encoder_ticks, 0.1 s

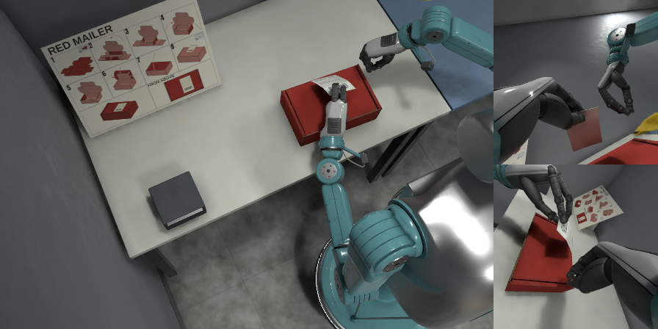R joints 56 28 -47 101 57 -76 -3, 514 -74 927, 0 0 -100, 56 83 0, 0, tips 14 42 123, 22 52 126, 4 51 125. L joints -6 3 -15 115 109 -14 -94, 474 53 956, 75 -56 -35, -40 3 -91, 0, tips 15 -40 124, 21 -50 125, 4 -52 125. Torso joints 301. Base. Camera 10 546 2122, 31 -15 -94, -43 -90 0
2683,2363,1508,3197,2701,1186,2009,0,14,42,123,22,52,126,4,51,125,1981,2080,1881,3356,3287,1886,974,0,15,-40,124,21,-50,125,4,-52,125,301,0,0,2048

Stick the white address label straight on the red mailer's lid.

2694,2338,1499,3167,2706,1188,1992,0,15,45,123,21,50,125,4,51,125,1982,2059,1898,3334,3298,1859,951,0,16,-47,122,21,-45,123,4,-50,124,301,0,0,2048
